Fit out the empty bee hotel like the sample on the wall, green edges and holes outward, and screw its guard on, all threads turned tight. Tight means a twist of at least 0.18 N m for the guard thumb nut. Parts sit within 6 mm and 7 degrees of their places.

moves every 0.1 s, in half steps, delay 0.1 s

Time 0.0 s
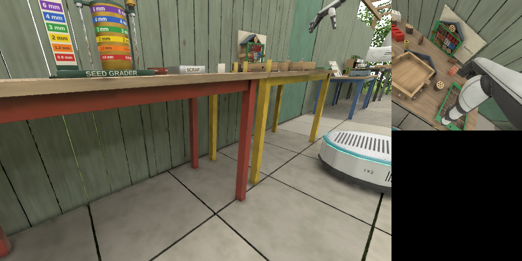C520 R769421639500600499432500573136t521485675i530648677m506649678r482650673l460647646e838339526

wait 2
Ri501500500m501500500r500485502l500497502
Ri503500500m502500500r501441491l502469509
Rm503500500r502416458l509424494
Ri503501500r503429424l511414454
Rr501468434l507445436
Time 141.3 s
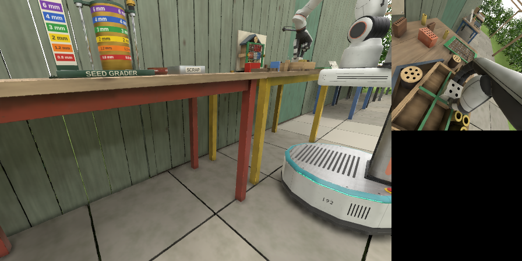C520 R715477619498600499578502563052t522529677i534603678m509603678r485561580l469560572e712371502

R500520497
R500508497
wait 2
R501500498t502523495i499489498m499489497
Rt500508499i500496499m500496499
R501498498t500499500i500501500m500501500
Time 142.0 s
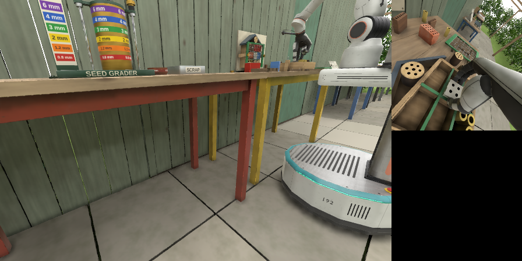C520 R715482619498600500578502563053t522529677i534603678m509603678r485561580l469560572e711371503

R501494498t500499500i500501500m500501500
R501476498t500499500i500502500m500502500
R498452499t500498500i500502500m500502500
R493426495500496500500t500495500i500505500m500505500r500499502l500499502
R488414489498490499500t499493500i500507500m500507500r500500505l500500504
R475424480498478499500r500498505l500498505
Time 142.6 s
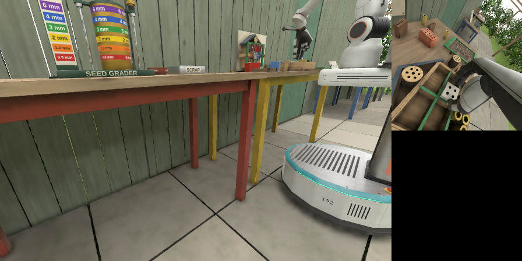C520 R714473618498600500577502564060t522525677i534607678m509607678r485561580l469560573e712370499

R462446471500468500500i499503500r501495506l502497508
R455472466500464500500r501497506l501498505
R454490468500462500500r500498505l501500504
R456500469500462500500r500500503l500500502
R454500468500462500500r500500503l500500502
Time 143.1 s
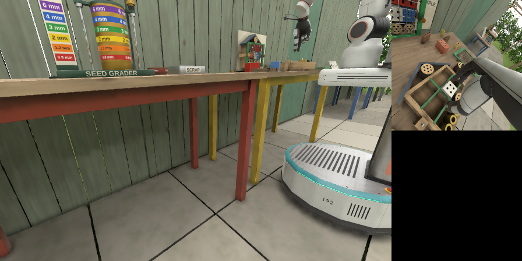C520 R705461612500600499556501583071t521520677i533613678m509612678r486557589l469557581e714368485

R455500466499462502500t500501500r500500503
R455500466500462503500l501499501
R454500468500462503500r500501502l501499501
R454500468499462502500
R454500468499462502500
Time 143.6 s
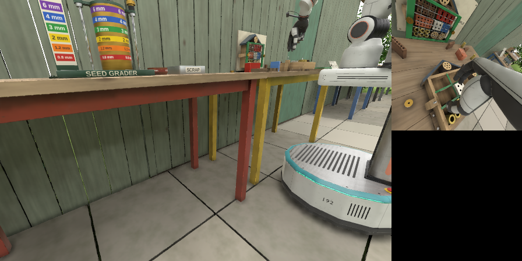C520 R692461603500600500523500597071t522520677i533613678m509612678r486556593l470556584e717368474

R454500468499462502500l500500501
R454500468500462503500
R454502468498464503500
R454500468498464503500
R454502468499462502500
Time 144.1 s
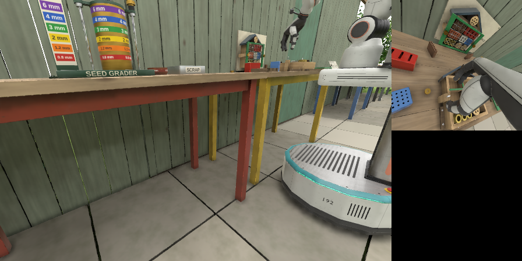C520 R680461594501600500487500599071t522520677i533613678m509612678r486557594l470556585e720368468

R455502466500462503500
R454500468498462503500
R456502469498462503500
R456506469499464502500
R458510470499466502500
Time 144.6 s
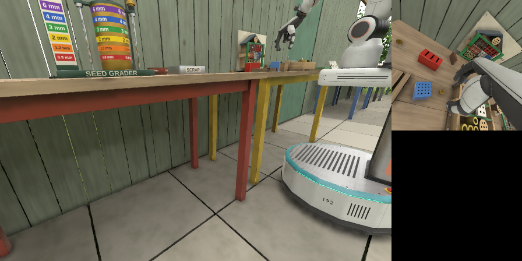C520 R667461586500600500453500588071t522520677i533613678m509612678r486557594l469556585e721369465

R458512470498466503500
R459518471498466503500
R461524472498466503500
R462538473498468503500
R466550476499472502500
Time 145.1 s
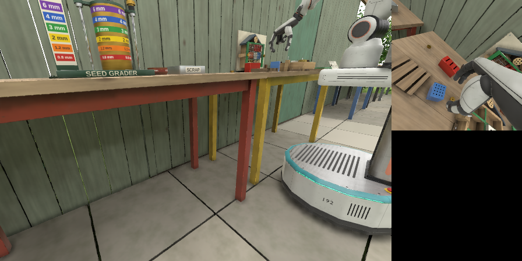C520 R656465578500600500427500568071t522520677i533613678m509612678r486557594l469556585e720368468

R476556483499480502500
R487554491499490502500
R496534495
R500512497499500502500
R501500498499500502500
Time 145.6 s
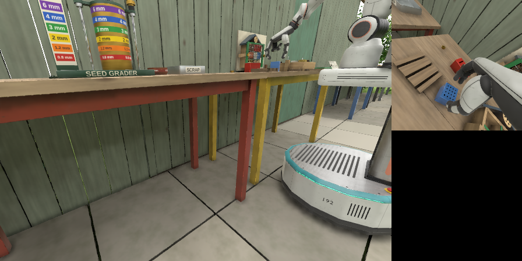C520 R650477574500600500417500556071t522520677i533613678m509612678r486557594l469556585e718368475

hold
hold
R500514500500498500500
R502530501500496500500
R502536501499496502500
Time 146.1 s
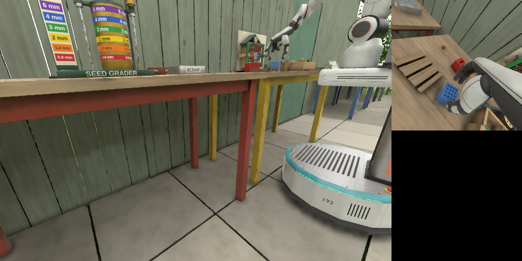C520 R650478574499600499417500556071t522520677i533613678m509612678r486557594l469556585e717368476

R502530501
R501516498500500500500
hold
hold
hold
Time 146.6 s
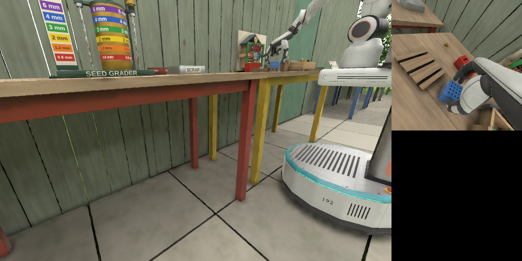C520 R650485574499600499416500554071t522520677i533613678m509612678r486557594l469556585e716368479

Rt500503500i500497500m500497500
Rt500505500i500495500m500495500
Rt500505500m500495500
Rt500505500i500495500m500495500
Rt500504500i500495500m500495500
Rt500504500i500495500m500495500
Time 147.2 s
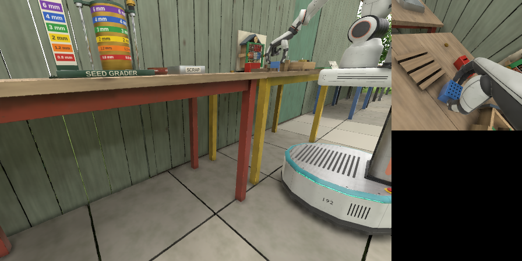C520 R650485574499600499416500554060t522526677i533607678m509607678r486557594l469556585e716368479

Rt500499500i500495500m500499500
Rt500505499i500498500m500498499r500500499l501500499
Rt501517497i499494499m500493498r500500496l501500497
Rt502529494i499489498m500488497l501500496
R502496501t502531493i499487497m499486496r500500496
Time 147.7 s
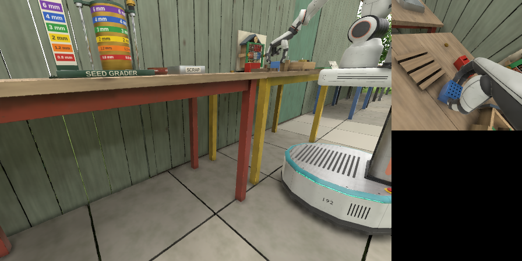C520 R651485574499600499416500554054t522528677i533603678m509604678r486557592l470556583e716368479

R502472501t502531493i499484497m499484496r500500496l501501496
R505444503r500500496
R515418510500502500500r500500496l501501497
R529408521498504499500r499501496l500501497
R546412532498506499500
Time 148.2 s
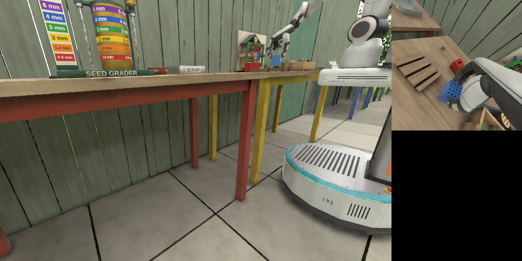C520 R653472576499600499416500555052t522529677i534602678m509603678r487557586l470557578e718368474

R561422546500508497500r499501496l500501497
R574438555498510496500
R579452561498510496500r500501497l500501497
R583470563498510496500
R588478567498512496500r500502498
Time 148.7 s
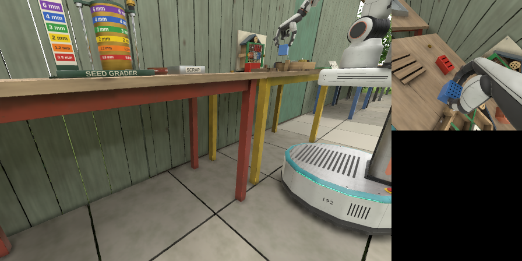C520 R668456587500600498420501561052t522529677i534602678m509603678r486558582l469559574e717368474

R589488565498512496500
R587492564498512496500
R585498563498510496500r499502499
R584500564498510496500
R583502563500512497500
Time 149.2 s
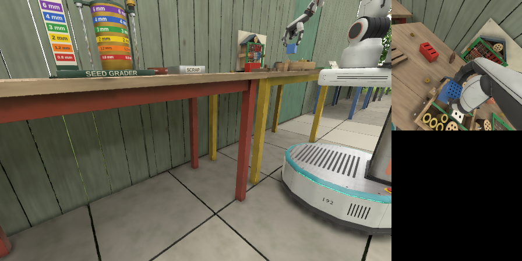C520 R694452606502600495428504569052t522529677i534602678m509603678r486560580l469559572e716368487

R584504562500512497500
R581508559501510496500
R577510557501510496500
R572514554500510497500
R567520550500510497500
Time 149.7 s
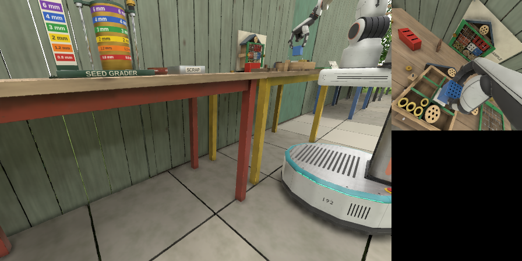C520 R716454623503600493435507576052t522529677i534602678m509603678r485561579l469559572e720371503

R549530537
R533532523501504498500
R515520510
R503506502
hold
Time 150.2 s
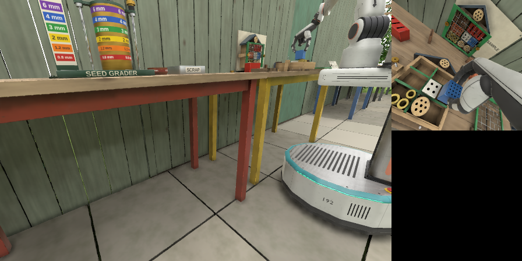C520 R726461631503600492439508579052t522529677i534602678m509603678r485561579l469559572e725376514

hold
R500496497501500498500
R500498497
R498504496501502498500
R496510495
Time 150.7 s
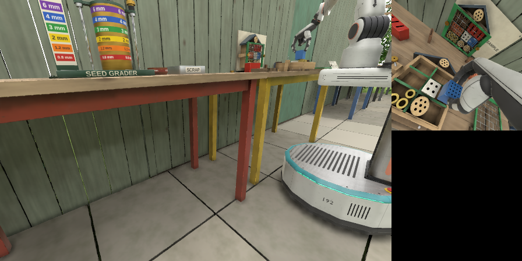C520 R726461631504600493439508579052t522529677i534602678m509603678r485561579l469559572e724375513

R496512495501500498500
R497514498
R497516498
R496518495
R496514495
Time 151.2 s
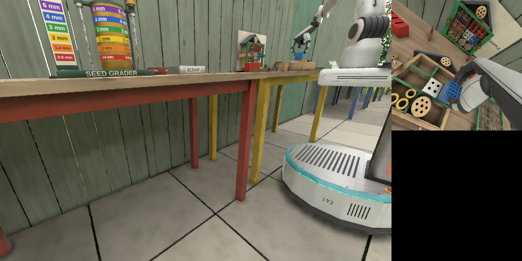C520 R725466630505600493439508579052t522529677i534602678m509603678r485561579l469559572e724375513

R498510496
R499506502
R498502503502500501500
R500500497505500503500
R504502491508500506500
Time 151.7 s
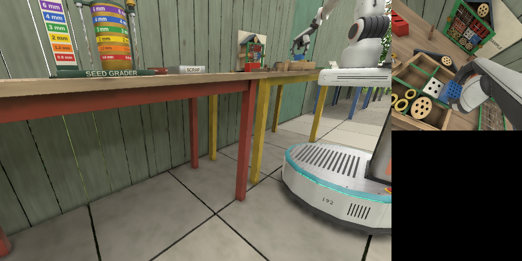C520 R725469630504600494439507579052t522529677i534602678m509603678r485561579l469559572e724375514

R507504490510500507500
R506504492508500506500
R503502495505500503500
hold
hold
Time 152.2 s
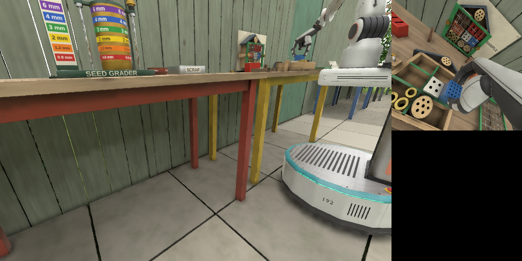C520 R726470629500600501439499579052t522529677i534602678m509603678r485561579l469559572e725374511

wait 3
R498496496
hold
hold
Rt503531492i498485496
hold
